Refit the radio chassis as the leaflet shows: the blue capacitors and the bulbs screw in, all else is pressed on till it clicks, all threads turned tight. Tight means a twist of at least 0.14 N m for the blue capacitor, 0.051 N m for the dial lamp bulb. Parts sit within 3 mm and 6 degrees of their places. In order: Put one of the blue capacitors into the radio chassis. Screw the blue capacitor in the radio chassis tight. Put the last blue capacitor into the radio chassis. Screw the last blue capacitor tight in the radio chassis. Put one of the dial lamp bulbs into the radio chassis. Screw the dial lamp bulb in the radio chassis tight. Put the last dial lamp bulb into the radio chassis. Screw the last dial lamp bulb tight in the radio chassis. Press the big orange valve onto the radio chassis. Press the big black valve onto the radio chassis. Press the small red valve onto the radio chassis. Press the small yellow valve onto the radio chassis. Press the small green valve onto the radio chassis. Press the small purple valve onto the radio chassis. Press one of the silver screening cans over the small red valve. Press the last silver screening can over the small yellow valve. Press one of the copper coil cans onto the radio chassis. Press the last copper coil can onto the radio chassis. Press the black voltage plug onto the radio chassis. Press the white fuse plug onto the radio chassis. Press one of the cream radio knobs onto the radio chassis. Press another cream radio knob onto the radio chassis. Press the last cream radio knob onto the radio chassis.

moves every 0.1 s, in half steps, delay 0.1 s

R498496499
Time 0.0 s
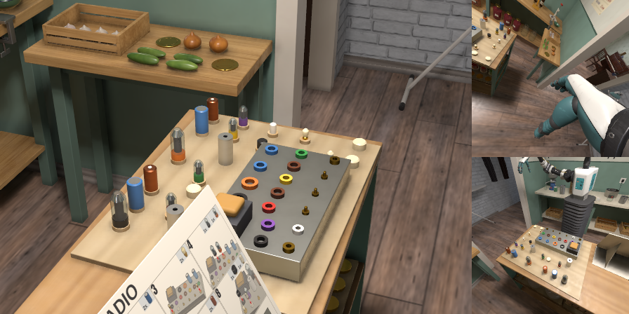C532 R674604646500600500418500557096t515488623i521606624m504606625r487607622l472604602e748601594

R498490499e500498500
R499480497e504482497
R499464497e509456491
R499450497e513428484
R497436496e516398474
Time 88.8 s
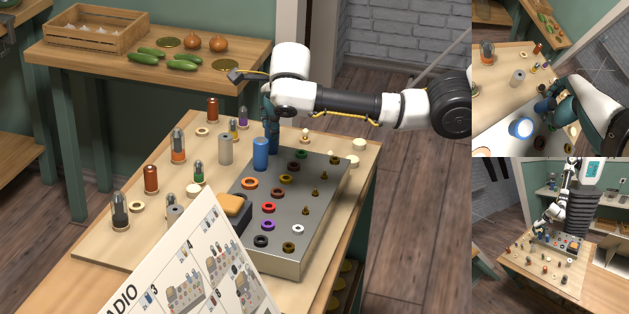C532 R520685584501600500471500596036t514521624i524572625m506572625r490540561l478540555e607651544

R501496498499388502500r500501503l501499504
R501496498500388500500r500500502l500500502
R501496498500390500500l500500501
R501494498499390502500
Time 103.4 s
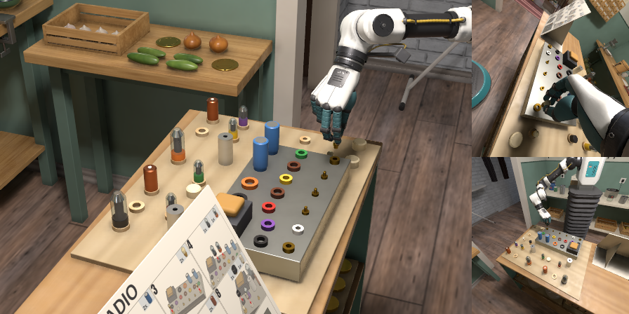C532 R553682574500600500443500418005t515537624i525558625m506556625r490542556l478542551e644629597

R499522497
R499518497
R499516497
R499512497501500498500
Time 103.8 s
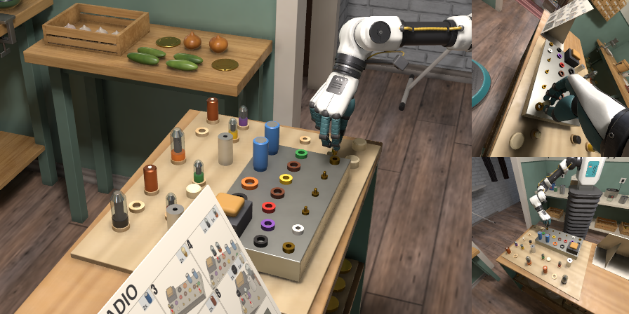C532 R553687574500600500443499418005t515537624i525558625m506556625r490542556l478542551e644632594

R499510497
R499508497
R501506498
R499506497m500496498
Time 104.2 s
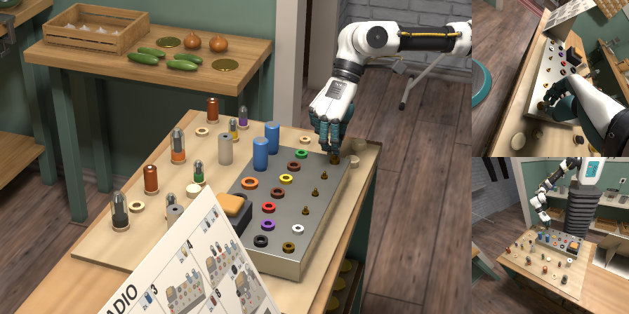C532 R553689574501600500443500418005t516536624i525558625m506555624r490542556l478542551e643635592

R499506497m500498500
R499508497
hold
R498508499
hold
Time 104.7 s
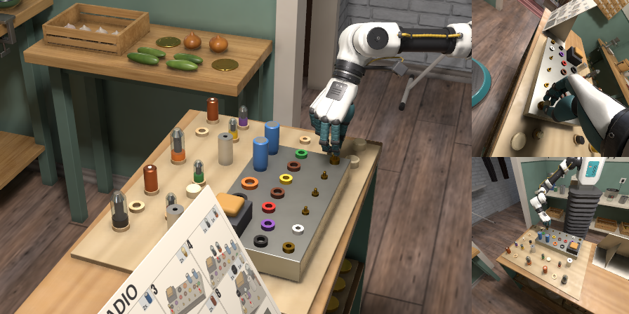C532 R553690574500600500443500418005t516536624i525557625m506554624r490542556l478542551e643636592

hold
R499508497500514500500
R500508496502534501500
R500508496502560501500
R500508496501578498500
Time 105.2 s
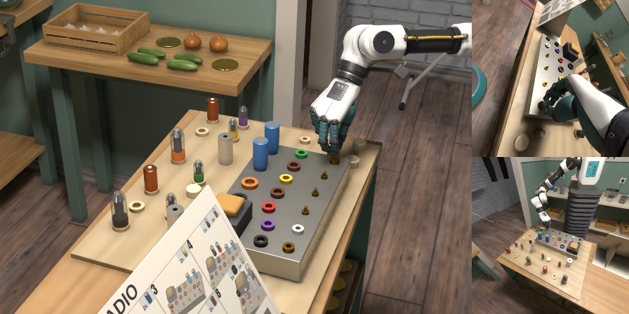C532 R553690574500600501433500426005t515536624i525557625m506554624r490542556l478542551e645635593

R499508497500590500500
R497508496500594500500
R497508496500598500500
R497508496500604500500
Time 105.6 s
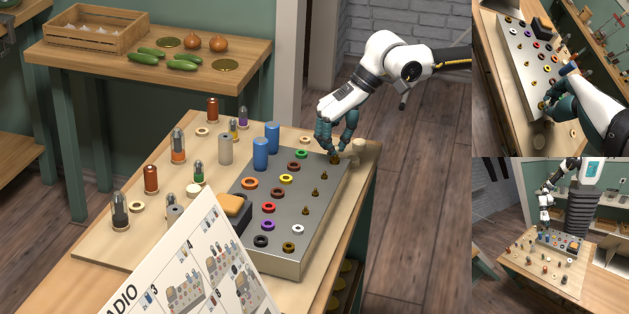C532 R553690574500600500403500476005t514536624i525556625m506554624r490542556l478542551e655639589

R497508496500610500500t505516495i497491497m500499500
R496508498500612500500
R495508497501612498500
R496508498501612498500
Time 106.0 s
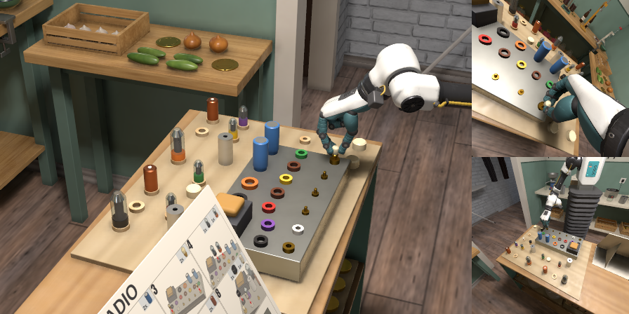C532 R553690574500600499411500546005t514535624i524556625m506554624r490542556l478542551e655656567

R496508498501612498500
R496508498501612498500
R496508498501612498500
R496508498501612498500
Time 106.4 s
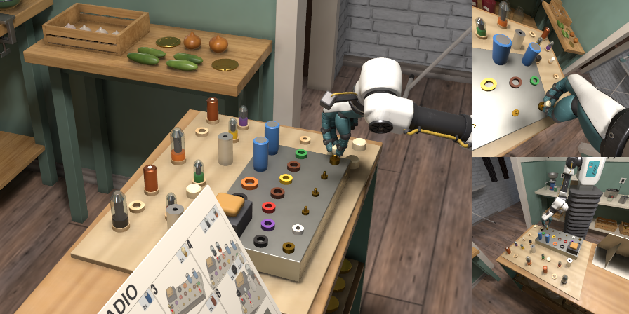C532 R553690573500600499466501594005t514535624i524556625m506554624r490542556l478542551e641663544

R496506500501602498500
R496504500501578498500
R496502500501550498500
R496500500500524500500
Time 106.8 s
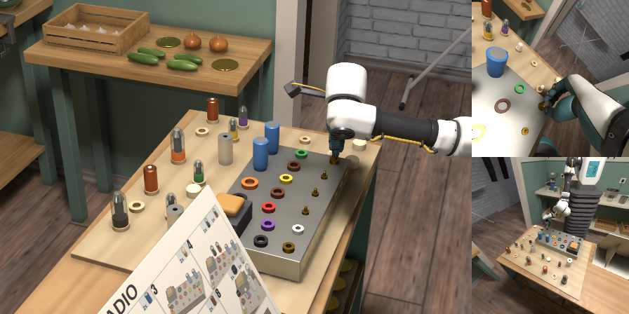C532 R553690573500600499525501597005t514535624i524556625m506555625r490542556l478542551e625661537

R496498500
hold
R496498500
Rt507517495
hold
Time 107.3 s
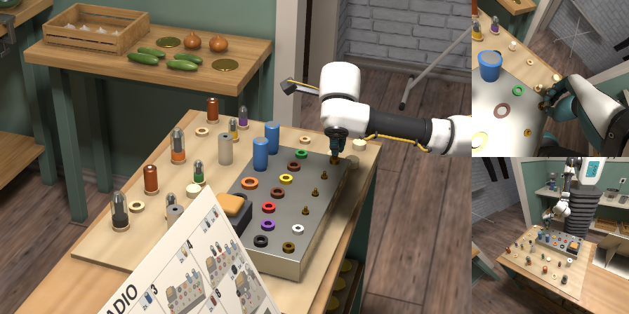C532 R553690573500600499531501595005t514536624i524556625m506555625r490542556l478542551e622660536

hold
R497496501
R496494503
hold
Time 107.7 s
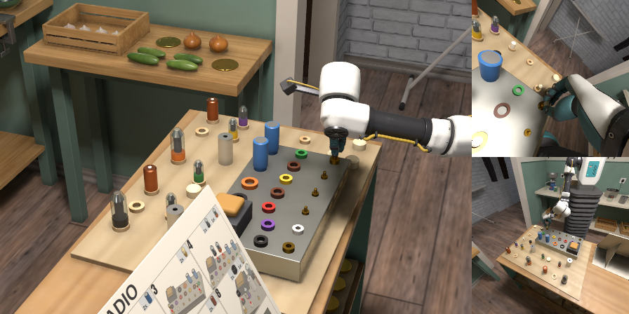C532 R553690573500600499531501595005t514536625i524557625m506556625r490542556l478542551e622660536

hold
hold
R496492503
R496490503
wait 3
